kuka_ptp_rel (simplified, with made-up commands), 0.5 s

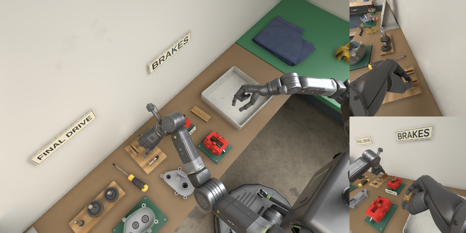R joints 49 63 -39 123 -108 44 -123, 475 -149 995, 6 70 -71, 98 9 18, 11, tips 15 28 124, 15 65 125, 6 44 75, -10 40 66, -22 39 60. L joints 64 0 -22 57 -20 -96 112, 710 215 904, 52 -8 -85, 2 -99 11, 0, tips 15 -37 125, 17 -51 125, 6 -44 67, -10 -40 60, -21 -40 55. Torso joints 246. Base. Camera 310 411 1904, 32 -33 -89, -73 -69 -1

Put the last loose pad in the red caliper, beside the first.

L: PTP_REL {A1 -3.37, A2 2.43, A3 0.42, A4 18.59, A5 6.01, A6 -6.49, A7 -14.93}
L: SET_middle({middle_x 0.0, middle_y -1.0, middle_z -0.8})
L: SET_ring({ring_x 0.1, ring_y -1.6, ring_z -1.3})
L: SET_little({little_x -0.2, little_y -0.2, little_z -1.2})
